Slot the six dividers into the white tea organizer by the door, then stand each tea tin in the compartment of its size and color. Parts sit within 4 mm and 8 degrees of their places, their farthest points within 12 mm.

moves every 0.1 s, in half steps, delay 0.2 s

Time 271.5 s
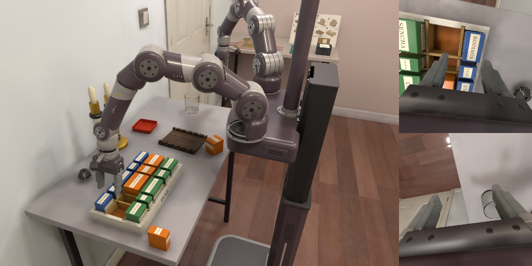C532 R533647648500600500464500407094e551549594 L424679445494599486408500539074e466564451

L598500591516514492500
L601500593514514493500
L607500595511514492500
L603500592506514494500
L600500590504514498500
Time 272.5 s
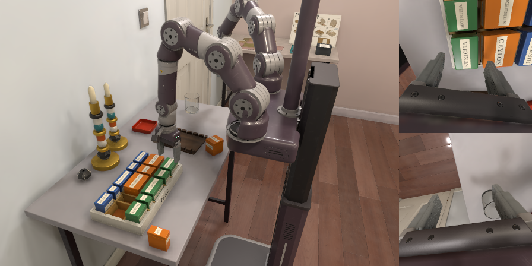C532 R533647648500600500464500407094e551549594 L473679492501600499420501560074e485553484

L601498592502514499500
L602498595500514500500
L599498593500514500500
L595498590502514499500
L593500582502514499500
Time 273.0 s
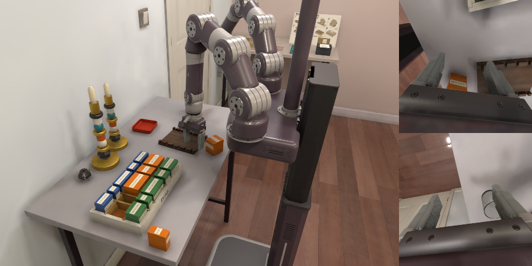C532 R534647648500600500464500407094e551549594 L498679515500600499428501570074e505553503

L589500578501512497500
L572504564501510497500
L548516543
L525518521502504499500
L510510506
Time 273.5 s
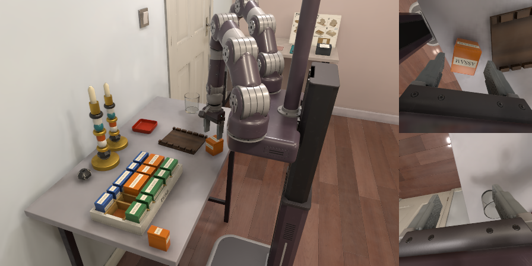C532 R534647648500600500464500407094e551549594 L517680533500600498435501576074e522556513

hold
hold
hold
hold
hold
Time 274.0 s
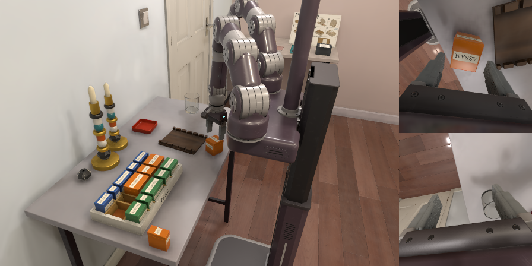C532 R533647648500600500464500407094e551549594 L518682534500600499436501577074e523558514

L503500496
hold
L503498496
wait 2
L501518497
L498538496500504500500
L498544496
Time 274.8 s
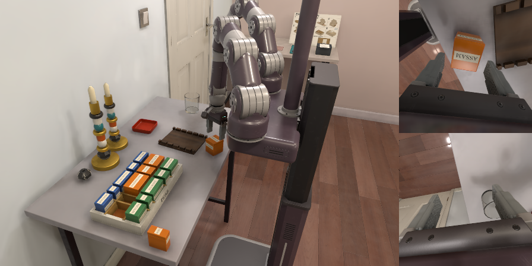C532 R534647648500600500464500407094e551549594 L519683534500600499436501577074e523559515

L499538498
L501522497
hold
hold
L501498497
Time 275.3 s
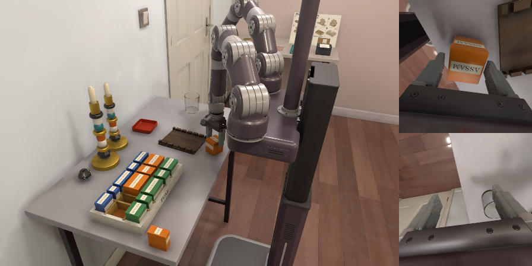C532 R533647648500600500464500407094e551549594 L518691534500600499437501578074e522566518

L501500497502500499460
L502500499502500499460
L502498499500500500460
L501498497500500500490
L501498497501500502490
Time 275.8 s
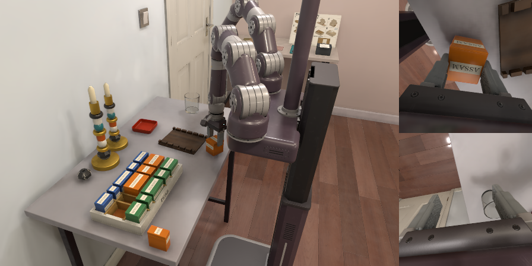C532 R533647648500600500464500407094e551549594 L518691534501600499437501578057e522566518

L501498497501500502490
L501498497500500500500
hold
hold
hold
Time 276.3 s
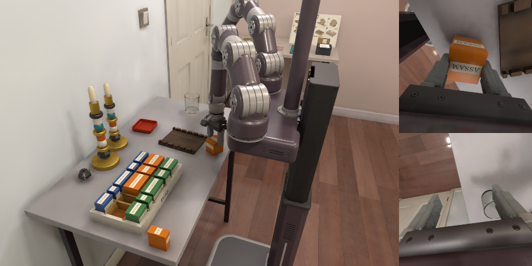C532 R533647648500600500464500407094e551549594 L518691534500600499437501578057e522566518

hold
L501482497
L500460496
L493432486500494500500
L480410475500486500500
L457406448500470500500
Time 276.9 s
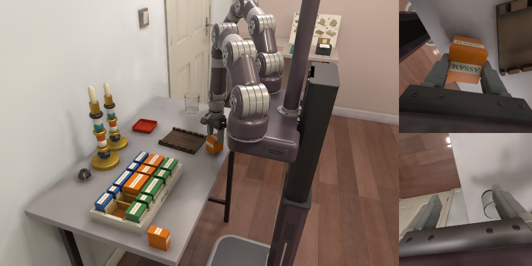C532 R533647648500600500464500407094e551549594 L518686533500600499437501578057e522559514

L436418421500456500500
L424448407498448501500
L418476401497444499500
L418494401497444499500
L418498401498442501500
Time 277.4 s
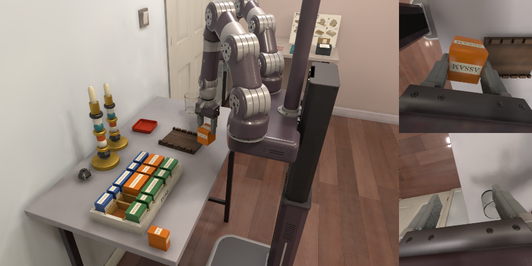C532 R533647648500600500464500407094e551549594 L504667517501600500415500552057e510542497

L418500401498442501500
L417500399498444501500
L415500395498444501500
L418500396498442501500
L419500398498442501500
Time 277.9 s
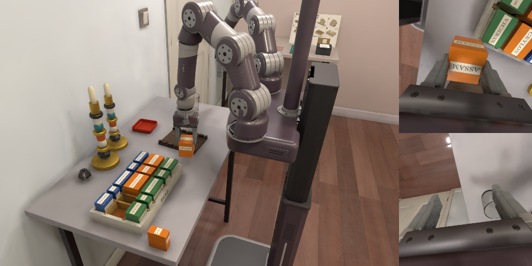C532 R533647648500600500464500407094e551549594 L482667492502600501400502504057e493542479

L417500399498442501500
L417500399496444502500
L416500397496442502500
L417500399498442501500
L415498400498444501500
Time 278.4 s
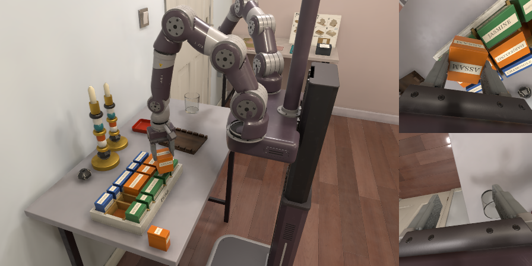C532 R533647648500600500464500407094e551549594 L461667467502600501411502454057e482544459

L416500397498444501500
L417500399498444501500
L419500403498444501500
L426502412498450501500
L448512435499464503500
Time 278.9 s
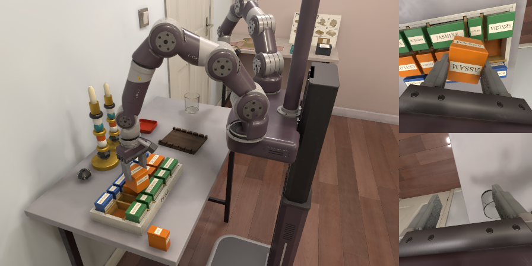C532 R533647648500600500464500407094e551549594 L439667442502600501444502417057e474551443

L470518460499478503500
L488514481498488501500
L497504495498496501500
hold
hold
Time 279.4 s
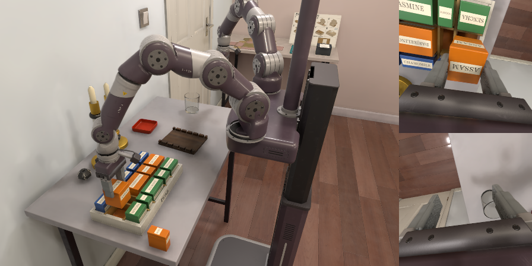C532 R533647647500600500464500407094e551549594 L429670430501600501466501406057e470557437

hold
hold
L501520497
L500542500501500502500
L502558499
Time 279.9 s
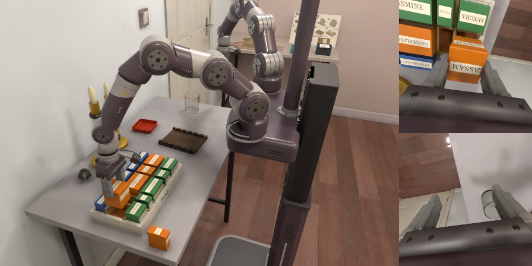C532 R533647648500600500464500407094e551549594 L429671431501600500466501406057e470558437

L502558499
L502552499
L502542499
L502536499
L502528499
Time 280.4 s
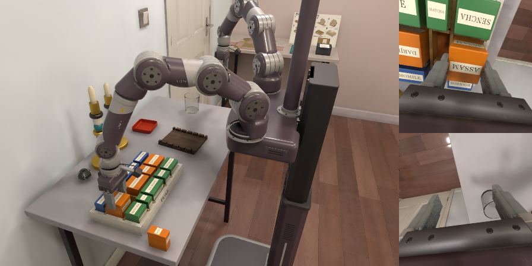C532 R533647648500600500464500407094e551549594 L428686431500600501466501406057e465569436

L502516499
hold
hold
L502498499
hold
hold
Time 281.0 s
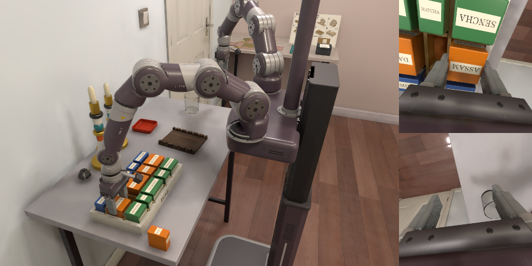C532 R533647648500600500464500407094e551549594 L429690431500600501466501406057e464572436

hold
L502498499500500500510
L502498499500500500508
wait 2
L502494499
L503480496
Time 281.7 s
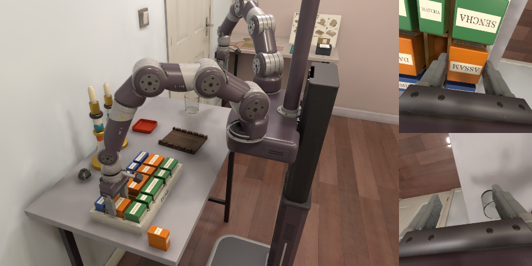C532 R533647648500600500464500407094e551549594 L429690431500600501466501406065e464572436

L511462492
L529448478
L550448462
L576468442500502500500
L593490428499502498481
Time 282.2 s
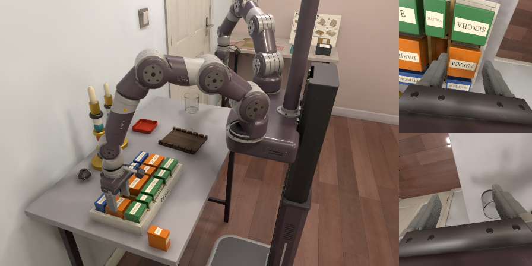C532 R533647648500600500464500407094e551549594 L434680427500600501466501406065e469563434

L599498423499502498500
L599500423501502497500
L597502426501502497500
L582506436499502498500
L556514457
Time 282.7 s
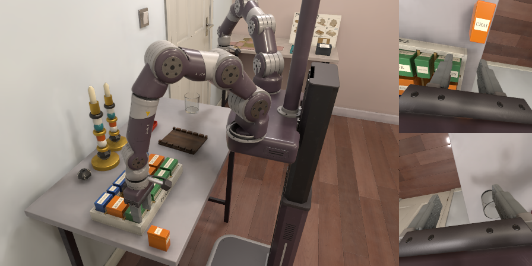C532 R533647647500600500464500407094e551549594 L458679408500600502464501407046e480556419

L531518477
L515514490
hold
hold
hold
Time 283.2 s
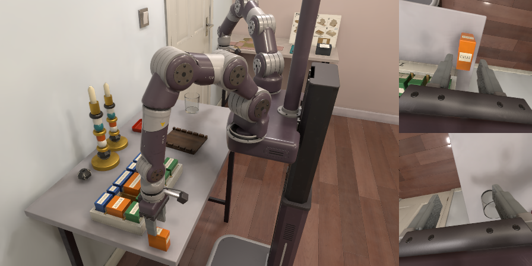C532 R533647648500600500464500407094e551549594 L466682402501600501463501407046e483558413

L504508498500498500500
L506520499500496500500
L506528499500496500500
L504528498500496500500
L503518501
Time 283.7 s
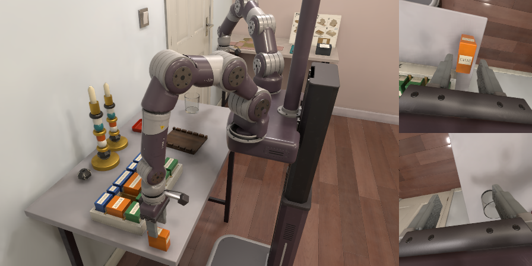C532 R533647648500600500464500407094e551549594 L466686402501600501465501406046e481561412

L502506499
hold
hold
L502498499500500500460
L502498499500500500460
L502500499500500500467
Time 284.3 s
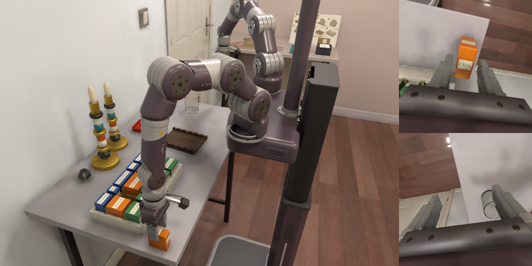C532 R533647648500600500464500407094e551549594 L466688402501600501466501406046e481563411

hold
hold
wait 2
L502484499
L501466502
L495436507
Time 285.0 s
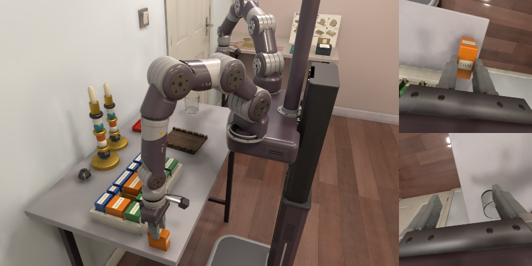C532 R533647648500600500464500407094e551549594 L466688402501600501466501406030e481563411

L486416521
L465406546
L446414569
L432442586
L427470593
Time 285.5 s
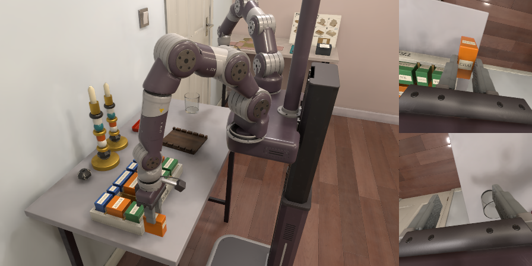C532 R534647647500600500464500407094e551549594 L461670408501600500466501406030e485547423

L425490594
L425496594
L430498589
L437502581
L454510558
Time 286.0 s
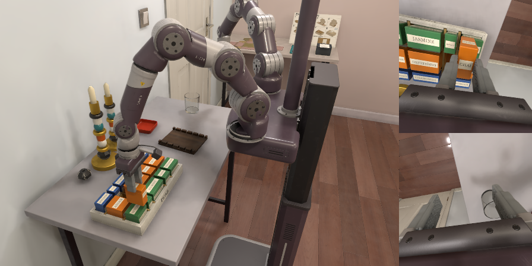C532 R533647648500600500464500407094e551549594 L442664432502600500466501406030e477548440

L473518535
L490514515
hold
L501500497
hold
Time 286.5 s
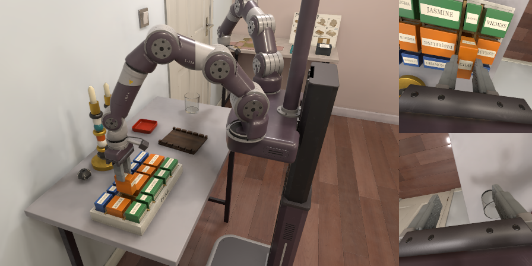C532 R533647648500600500464500407094e551549594 L433667443501600500466501406030e473553445

L502502499
L502516499
L502534499
L501550497
L501556497
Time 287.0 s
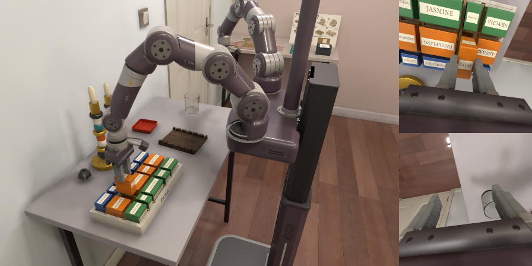C532 R533647648500600500464500407094e551549594 L434669443502600500466501406030e471555445

L501550497
L502540499
L502532499
L502526499
L502514499
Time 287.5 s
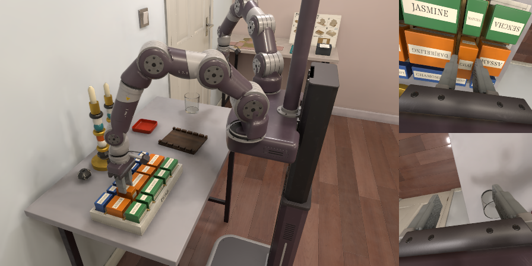C532 R533647648500600500464500407094e551549594 L433682443502600500466501406030e467565445

hold
L501498497
hold
L502498499500500500510
L502498499500500500508
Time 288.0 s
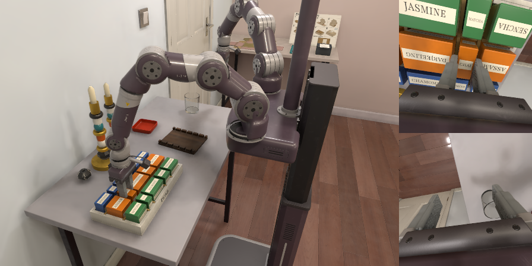C532 R533647648500600500464500407094e551549594 L433685443501600500466501406030e466567445

hold
hold
L501496497
L501480497
L505460497
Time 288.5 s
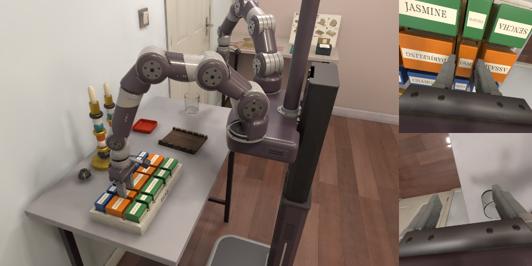C532 R533647648500600500464500407094e551549594 L434685443501600500466501406038e466566445

L524442499
L548432502
L579426504
L599428504500500500500
L588442503
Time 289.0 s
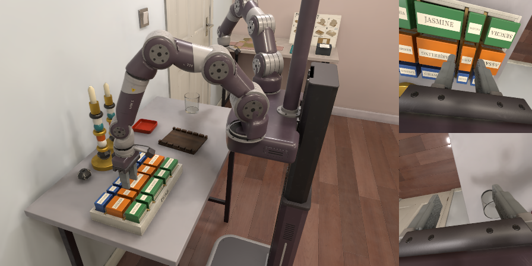C532 R533647648500600500464500407094e551549594 L442670444501600500466501406038e475551445

L559464500
L527484499
hold
hold
hold
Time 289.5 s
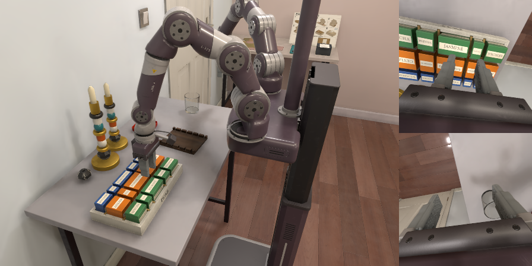C532 R533647648500600500464500407094e551549594 L455662444500600500466500406038e485541446

hold
hold
hold
hold
hold
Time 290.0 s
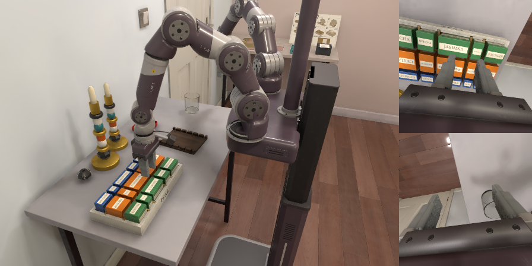C532 R534647648500600500464500407094e551549594 L455662444501600500466501406038e485541446

hold
hold
hold
hold
hold
